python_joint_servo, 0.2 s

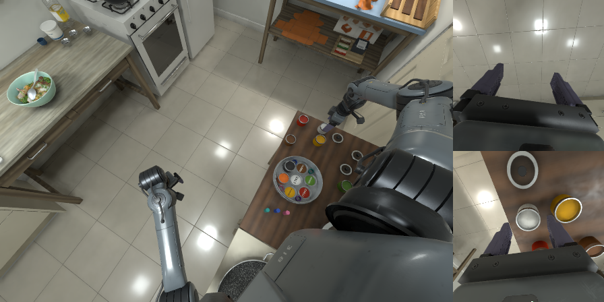R joints -17 75 -30 49 -43 17 46, 141 -766 72, 0 0 -100, -21 98 0, 70. L joints 13 -6 -29 82 13 -96 17, 462 33 124, 0 0 -100, 0 100 0, 94. Torso joints 668. Base. Camera 199 -40 915, 25 -26 -93, -72 -69 0
right.servo_j([-0.292, 1.310, -0.528, 0.852, -0.753, 0.291, 0.798])
right.gripper.move(0.070)
left.servo_j([0.221, -0.101, -0.509, 1.424, 0.220, -1.669, 0.299])
left.gripper.move(0.094)
torso.move(0.668)
base.move(0.000, 0.000, 0.000)

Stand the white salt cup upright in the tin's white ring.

right.servo_j([-0.199, 1.261, -0.580, 0.772, -0.776, 0.282, 0.741])
left.servo_j([0.221, -0.099, -0.509, 1.426, 0.220, -1.670, 0.298])
